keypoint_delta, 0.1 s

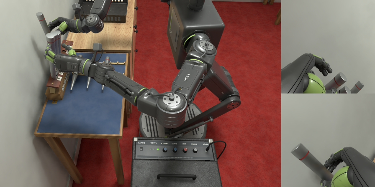R -411 640 852, -82 32 -47, -50 1 87, 20, tips 14 27 124, 23 61 125, 5 62 125, -10 43 56, -22 42 51. L -316 577 680, -55 4 84, 82 21 53, 36, tips 15 -21 124, 23 -72 125, 6 -73 125, -10 -40 66, -22 -39 59. Base. Camera 1717, 1 79 62, 100 -1 0

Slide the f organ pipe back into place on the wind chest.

R500500500493500513508499487t501521493i498489496m500489496r500499500l501499501 L493500507498489501492491493t500501500i500500500m500501500r500500501l501499500 B500500500
